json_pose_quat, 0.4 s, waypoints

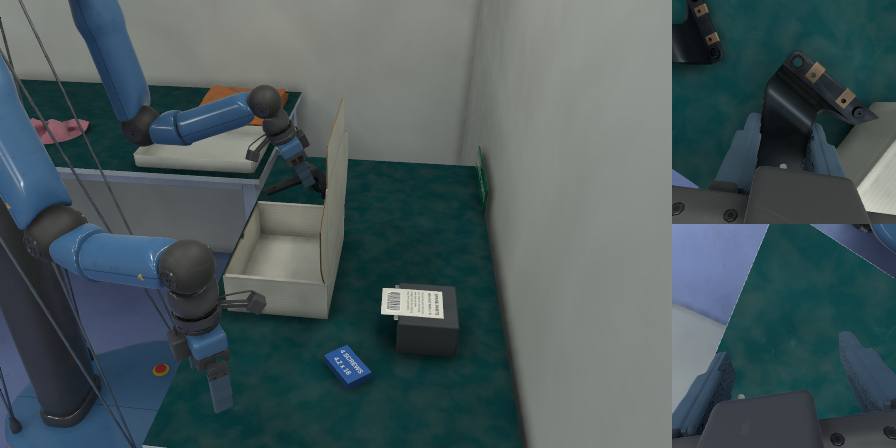R 486 -410 93, 2 0 -100, -62 78 -2, 94. L 526 235 112, 35 18 -92, 47 -88 0, 40. Base. Camera 763 -1019 802, -11 83 -55, 99 13 0
{"right": {"position": [0.486, -0.410, 0.093], "rotation": [0.010, -0.330, 0.944, -0.005], "gripper": 0.094}, "left": {"position": [0.526, 0.235, 0.112], "rotation": [0.048, -0.951, -0.237, -0.194], "gripper": 0.040}, "base": [0.000, 0.000, 0.000]}

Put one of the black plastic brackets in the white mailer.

{"left": {"position": [0.533, 0.175, 0.152], "rotation": [0.042, -0.958, -0.206, -0.194], "gripper": 0.035}}
